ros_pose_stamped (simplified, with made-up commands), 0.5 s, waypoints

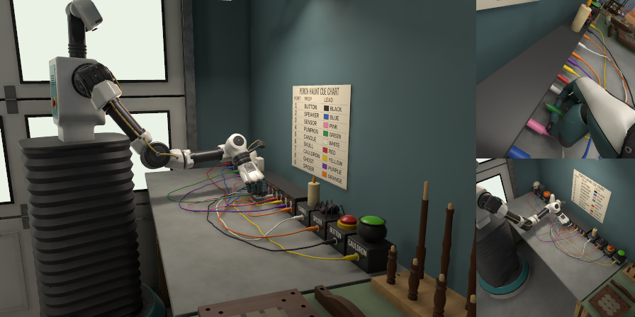R 523 -474 13, 23 0 -97, -18 -98 -4, 1, tips 19 34 106, 19 56 107, 7 45 62, -10 43 56, -22 42 51. Base. Camera -277 -1530 419, 54 82 -19, 83 -56 -2
pose: {position: {x: 0.5233, y: -0.4736, z: 0.0130}, orientation: {x: -0.989, y: 0.093, z: -0.115, w: 0.008}}
gripper: {position: 0.0011}
thumb: {thumb_x: 0.0189, thumb_y: 0.0343, thumb_z: 0.1059}
index: {index_x: 0.0190, index_y: 0.0559, index_z: 0.1074}
middle: {middle_x: 0.0066, middle_y: 0.0449, middle_z: 0.0624}
ring: {ring_x: -0.0099, ring_y: 0.0430, ring_z: 0.0557}
little: {little_x: -0.0218, little_y: 0.0420, little_z: 0.0509}
base: {forward: 0.0000, left: 0.0000, turn_left: 0.000}

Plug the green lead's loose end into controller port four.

pose: {position: {x: 0.5317, y: -0.4777, z: 0.0123}, orientation: {x: -0.991, y: 0.070, z: -0.114, w: 0.012}}
gripper: {position: 0.0000}
thumb: {thumb_x: 0.0199, thumb_y: 0.0437, thumb_z: 0.1014}
index: {index_x: 0.0197, index_y: 0.0482, index_z: 0.1029}
middle: {middle_x: 0.0066, middle_y: 0.0449, middle_z: 0.0623}
ring: {ring_x: -0.0099, ring_y: 0.0426, ring_z: 0.0559}
little: {little_x: -0.0215, little_y: 0.0420, little_z: 0.0509}
base: {forward: 0.0001, left: -0.0001, turn_left: 0.000}
